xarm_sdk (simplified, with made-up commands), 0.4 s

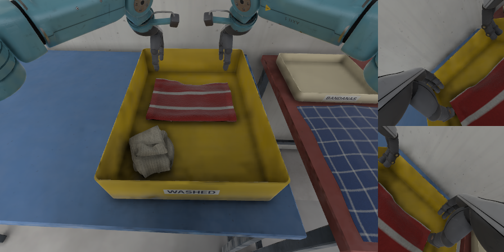R 729 -112 114, -6 0 -100, 100 -2 -6, 50, tips 15 14 124, 21 79 126, 4 79 125. L 732 98 111, -7 0 -100, -100 2 7, 51, tips 15 -14 125, 21 -80 125, 4 -79 125. Base. Head 0 50. Camera 213 0 407, 64 0 -77, 0 -100 0
right.set_servo_cartesian([729.2, -112.2, 113.6, -176.3, -0.2, 89.0])
right.set_gripper_position(440)
right.move_thumb(14.8, 14.5, 124.3)
right.move_index(21.2, 79.3, 125.6)
right.move_middle(3.8, 79.0, 125.2)
left.set_servo_cartesian([731.5, 98.5, 110.8, 176.2, 0.0, -90.9])
left.set_gripper_position(448)
left.move_thumb(15.2, -13.9, 124.6)
left.move_index(20.8, -79.6, 125.1)
left.move_middle(4.0, -79.4, 125.2)
base.move(0.0, 0.0, 0.0)
head.move(0.0, 50.0)

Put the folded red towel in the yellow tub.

right.set_servo_cartesian([669.1, -119.6, 191.1, -181.6, -0.2, 88.9])
right.move_thumb(14.8, 14.6, 124.4)
right.move_index(21.4, 80.2, 125.1)
right.move_middle(3.7, 79.2, 125.3)
left.set_servo_cartesian([670.9, 107.8, 188.8, 181.6, 0.0, -90.8])
left.set_gripper_position(446)
left.move_thumb(15.0, -13.6, 124.6)
left.move_index(20.7, -79.6, 125.0)
left.move_middle(4.1, -79.9, 125.2)
